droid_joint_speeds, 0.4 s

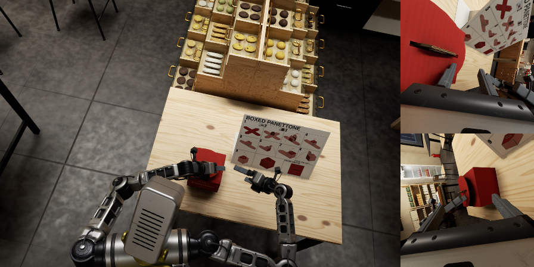R joints 93 116 -83 111 -41 63 17, 342 -415 231, 59 61 -53, -18 -54 -82, 110. L joints 72 -19 -67 77 -125 63 80, 388 -314 190, 20 -74 -64, -22 -67 71, 51. Torso joints 345. Base. Camera -117 -75 1539, 45 -12 -88, -9 -99 8

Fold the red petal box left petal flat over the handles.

[0.00, 0.00, 0.00, 0.00, 0.00, 0.00, 0.00, 0.00, -0.10, 0.00, -0.09, -0.02, -0.07, -0.09, 0.00, 0.54, 0.000, 0.000, 0.000, 0.000]
